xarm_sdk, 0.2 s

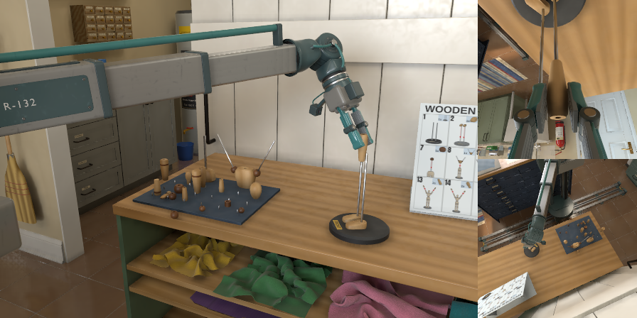R 727 -542 220, -20 -50 -84, 93 -38 1, 21. Base. Camera -228 -732 474, 84 45 -30, 47 -88 -2
arm.set_servo_cartesian([726.7, -542.3, 220.4, 179.6, 32.4, 67.8])
arm.set_gripper_position(187)
base.move(0.0, 0.0, 0.0)

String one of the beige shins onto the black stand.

arm.set_servo_cartesian([726.8, -542.3, 181.9, 179.5, 32.3, 67.7])
arm.set_gripper_position(0)
